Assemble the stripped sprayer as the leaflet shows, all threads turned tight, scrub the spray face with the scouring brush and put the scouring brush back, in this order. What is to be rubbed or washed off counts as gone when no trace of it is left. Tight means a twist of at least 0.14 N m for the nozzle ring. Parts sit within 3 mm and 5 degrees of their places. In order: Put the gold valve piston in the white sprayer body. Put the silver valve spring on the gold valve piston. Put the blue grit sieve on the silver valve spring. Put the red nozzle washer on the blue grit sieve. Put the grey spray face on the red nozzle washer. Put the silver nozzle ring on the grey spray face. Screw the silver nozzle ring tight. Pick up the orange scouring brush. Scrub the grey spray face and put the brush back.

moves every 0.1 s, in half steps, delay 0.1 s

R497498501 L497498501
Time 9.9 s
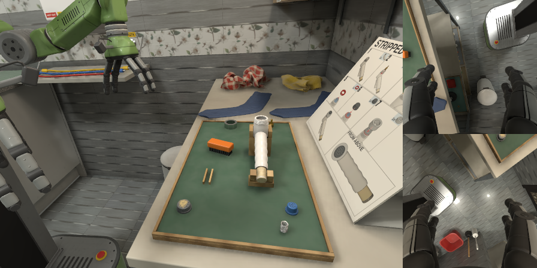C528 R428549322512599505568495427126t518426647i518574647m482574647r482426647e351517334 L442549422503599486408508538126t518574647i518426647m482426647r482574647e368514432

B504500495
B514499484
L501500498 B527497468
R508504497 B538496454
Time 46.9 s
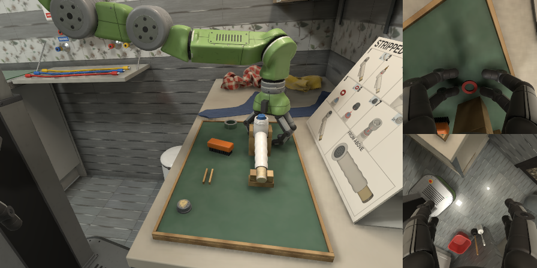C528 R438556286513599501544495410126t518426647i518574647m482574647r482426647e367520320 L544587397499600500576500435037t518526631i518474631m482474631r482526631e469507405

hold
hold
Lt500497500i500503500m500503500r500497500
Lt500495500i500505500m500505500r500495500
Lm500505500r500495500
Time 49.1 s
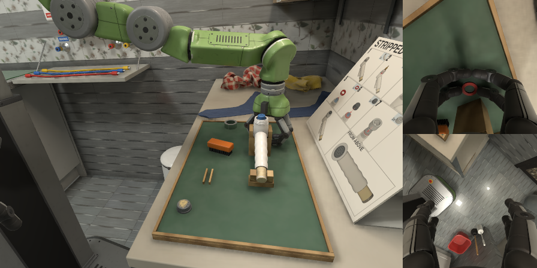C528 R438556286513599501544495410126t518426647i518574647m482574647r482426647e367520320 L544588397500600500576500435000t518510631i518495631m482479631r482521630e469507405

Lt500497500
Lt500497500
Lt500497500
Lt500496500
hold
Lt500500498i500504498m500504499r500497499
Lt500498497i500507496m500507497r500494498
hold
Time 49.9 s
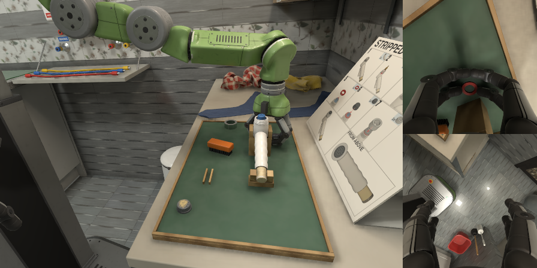C528 R438556285513599501544495410126t518426647i518574647m482574647r482426647e367520320 L544588397500600500576500435000t518508631i518495631m482480631r482520630e469507405

hold
hold
L498494499m500504499r500496499
L498484499t500498499i500505498m500503499
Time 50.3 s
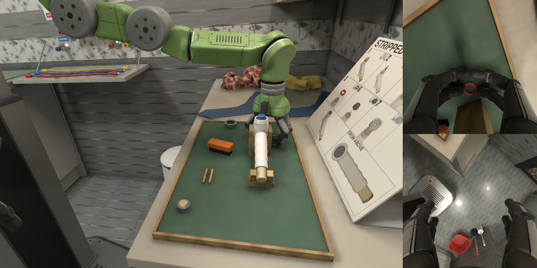C528 R438556286513599501544495410126t518426647i518574647m482574647r482426647e367520320 L544588397500600500576500435000t518508630i518496630m482482630r482519630e469507405

L498470499i500504498r500497499
L497456501501504498500m500502499r500498499
L496436500500514500500
L496418498500526500500
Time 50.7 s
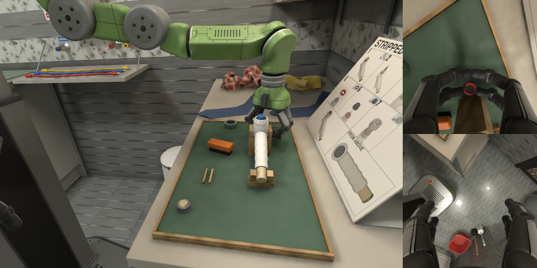C528 R438556286513599501544495410126t518426647i518574647m482574647r482426647e367520320 L544581397500600500575500434000t518508631i518496631m482482630r482519630e468506405

L498410495502532501500
L495412493502536501500
L495412491500536500500e502470496
L493412488499536502500e503474495
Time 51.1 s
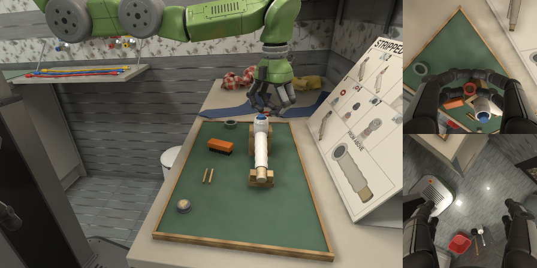C528 R438556286513599501544495410126t518426647i518574647m482574647r482426647e367520320 L544563396501600500557500418000t518508631i518496631m482482630r482519630e466500405

L492412485501536503500t500499498i500503498
L492412480502538501500
L490416475500538500500t500499499e504464488
Re503504499 L486420469499536502500e503464486
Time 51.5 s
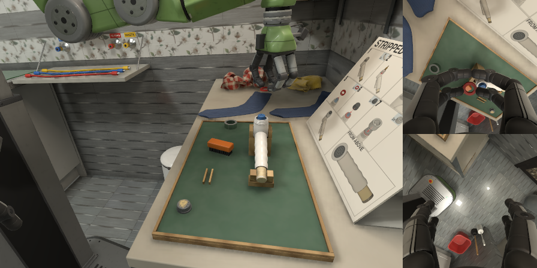C528 R438556286513599501544495410126t518426647i518574647m482574647r482426647e367520320 L542545393501600500533500406000t518509630i518496630m482482630r482519630e466493403

L482442455499536502500e502478479
L480474446500536500500
L482524451502536501500
L485560466502536501500
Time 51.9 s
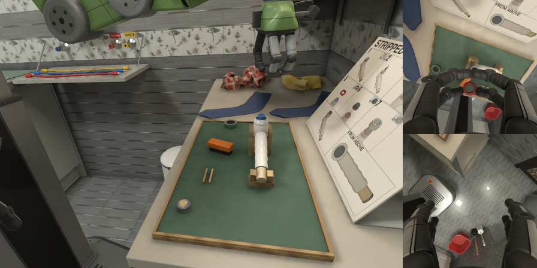C528 R438556285513599501544495410126t518426647i518574647m482574647r482426647e367521320 L539536383501600500507500400000t518509630i518496630m482482630r482519630e465489400

L489580481499530502500i500502498
L495580491497522501500
L497566496498512499500
L496552498i500502499
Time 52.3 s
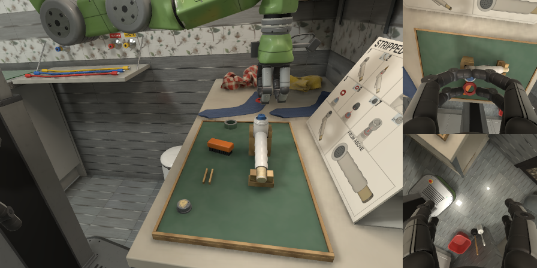C528 R438556285513599501544495410126t518426647i518574647m482574647r482426647e367521320 L538552379499600500487500401000t518509630i518496630m482482630r482519630e464496397

L496528500
hold
hold
hold
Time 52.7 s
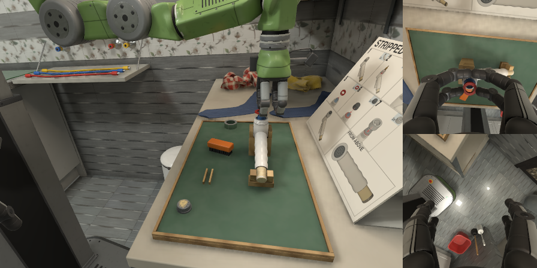C528 R438556285513599501544495410126t518426647i518574647m482574647r482426647e367521320 L538557379500600500487500401000t518509630i518496630m482482630r482519630e463500398

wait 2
L500500500
L500504500
L499506502
L497506501
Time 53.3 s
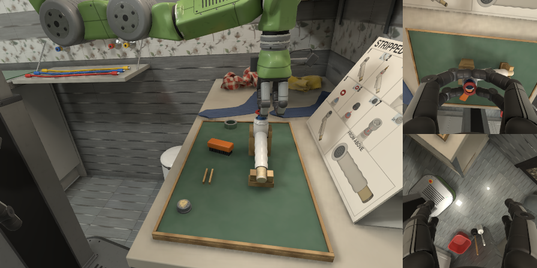C528 R438556285513599501544495410126t518426647i518574647m482574647r482426647e367521320 L538558379500600500487500401000t518509630i518496630m482482630r482519630e463500397

L497504501
L497506501
L497506501
L497508501
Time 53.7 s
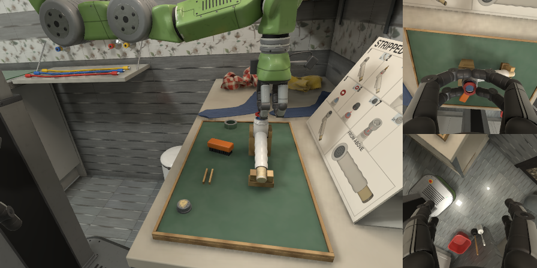C528 R438556286513599501544495410126t518426647i518574647m482574647r482426647e367521320 L538559379500600500487500401000t518509630i518496630m482482630r482519630e463501398

L498508499
L498506499t500499499i500502499m500502500
Lt500503500i500496500m500499500r500500499
Lt500512502i500485501m500496500r500503500
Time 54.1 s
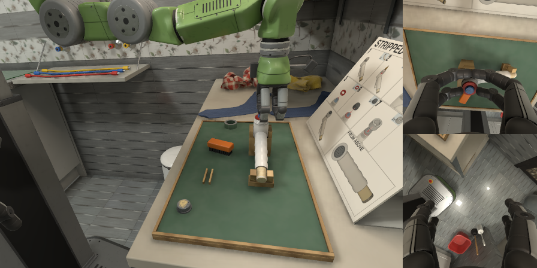C528 R438556285513599501544495410126t518426647i518574647m482574647r482426647e367521320 L538561379500600500487500401000t518509630i518496630m482481630r482519630e463502397

L497498501t500517502i500479501m500494500r500506501
hold
Lt500507500
Lt500502499
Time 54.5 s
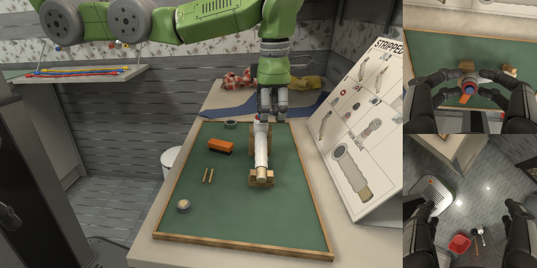C528 R438556285513599501544495410126t518426647i518574647m482574647r482426647e367521320 L538561379500600500487500401030t518524632i518478631m482476630r482524630e463502397

Lt500500499
hold
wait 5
L497488501
L497478501
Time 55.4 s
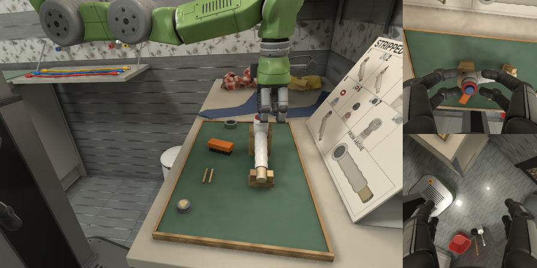C528 R438556285513599501544495410126t518426647i518574647m482574647r482426647e367521320 L538561379500600500487500401036t518526631i518474631m482475630r482525631e463502397

L497472501
L497474501
L497484501
hold
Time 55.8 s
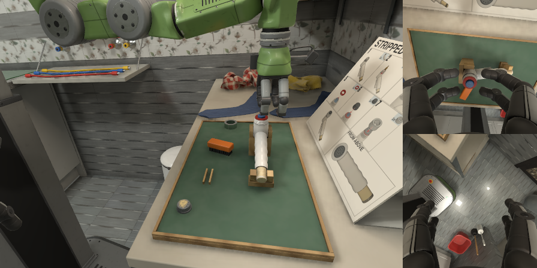C528 R438556286513599501544495410126t518426647i518574647m482574647r482426647e367521320 L538556379500600500487500401036t518526631i518474631m482475630r482525631e463500398

hold
L498498499
Lt500505505i500495505m500494506r500506506
Lt500516512i500480514m500479514r500521514
Lt500532516i500463516m500463516r500537516
Lt500539510i500459509m500460509r500540509
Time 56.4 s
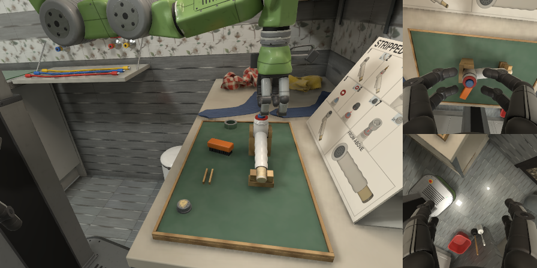C528 R438556285513599501544495410126t518426647i518574647m482574647r482426647e367521320 L538556379500600500487500401049t518532637i518468637m482467637r482533638e463499397

hold
Lt500517499i500487499m500487499r500513499
hold
Lm500498500
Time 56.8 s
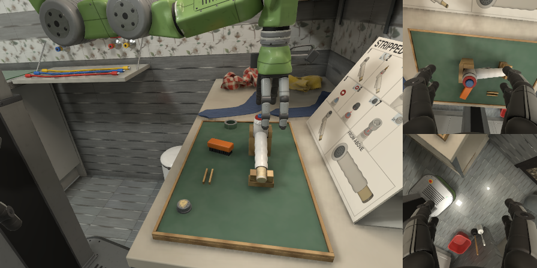C528 R438556286513599501544495410126t518426647i518574647m482574647r482426647e367521320 L538556379500600500487500401126t518571647i518427647m482428646r482572647e463499397

L497494501t500495500i500503500m500504500r500497500
L491480496498502499500t500488500i500509500m500510500r500491500
L480466486499506497500t500488500i500511500m500512500r500488500
L460464464496514494500t500491500i500511500m500512500r500489500
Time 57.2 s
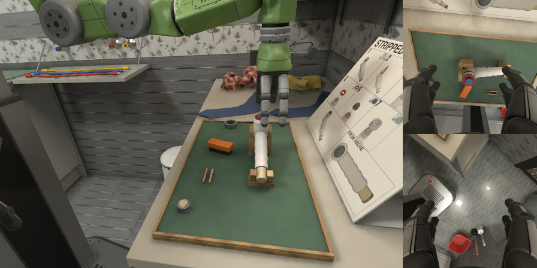C528 R438556286513599501544495410126t518426647i518574647m482574647r482426647e367521320 L537553378500600499486499401117t518565647i518433647m482434647r482567647e463499397

L440472446493520492500t500494500i500511500m500512500r500489500
L426488437492524489500t500495500i500511500m500512500r500489500
L424502433492526489500t500495500i500511500m500512500r500489500
L424514433492526489500t500494500i500511500m500512500r500489500
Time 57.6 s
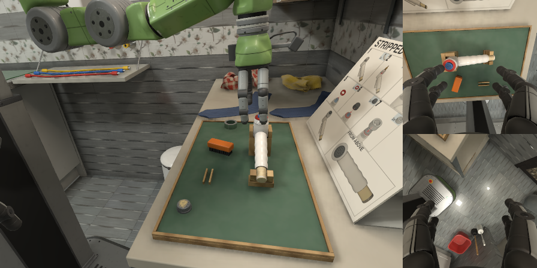C528 R438556285513599501544496410126t518426647i518574647m482574647r482426647e367521320 L525549367507600494471497404095t518557647i518446647m482448647r482553647e451502396

L426520432492526489500t500493500i500511500m500512500r500489500
L427526435493526488500t500492500i500511500m500512500r500489500
L429528436493526488500t500491500i500511500m500512500r500489500
L428534438493526488500t500491500i500512500m500512500r500488500
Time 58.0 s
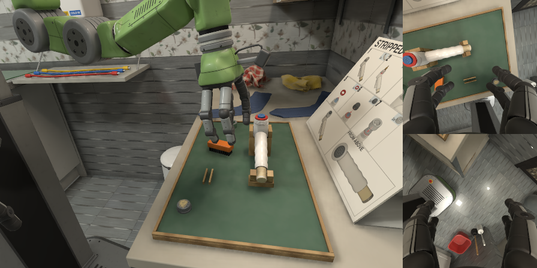C528 R438556285512599501544496410126t518426647i518574647m482574647r482426647e367521320 L510553352515598487453496412073t518548647i518459647m482462647r482540647e437511396

L430538439494526486500t500491500i500512500m500505500r500488500
L433546442495526487500t500491500i500506500m500505500r500494500
L438552445495524487500t500488500i500505500m500503500r500495500
L447556454496518489500t500498499i500503499r500497499
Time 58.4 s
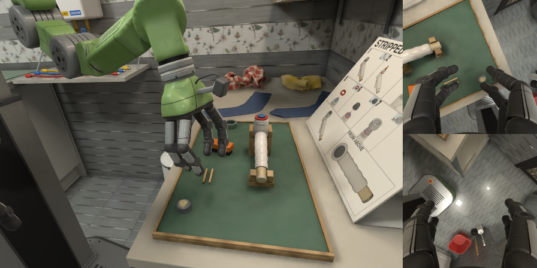C528 R438556285513599501544496410126t518426647i518574647m482574647r482426647e367521320 L496562339521596481437498423050t518536647i518470647m482471647r482529647e424519397

L460556464496510494500t500497499i500508498m500507499r500492498
L477550480497504496500t500497500i500501500m500501500r500499500
L488540492
L496522500t500495500
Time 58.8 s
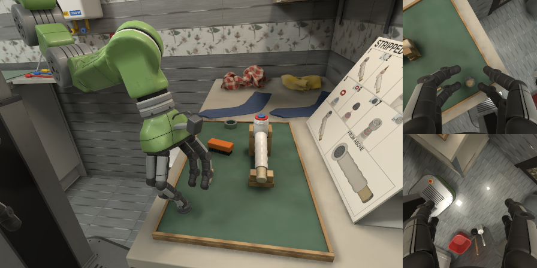C528 R438556285513599501544496410126t518426647i518574647m482574647r482426647e367521320 L489573333524594478432500427040t518531647i518475646m482475646r482525646e418524399

L497506501i500499500
Lr500501500
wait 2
L498510504
L497522505
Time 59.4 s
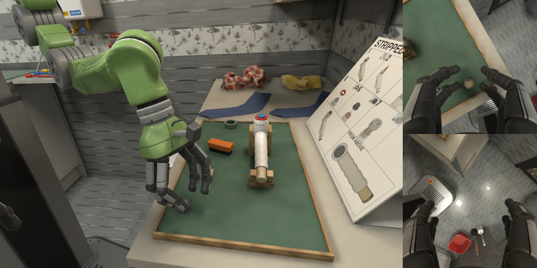C528 R438556285513599501544495410126t518426647i518574647m482574647r482426647e367521320 L488575332524594477432500427038t518527647i518473647m482473647r482527647e418525399

L497528505
L498524504
L497518501
L497512501
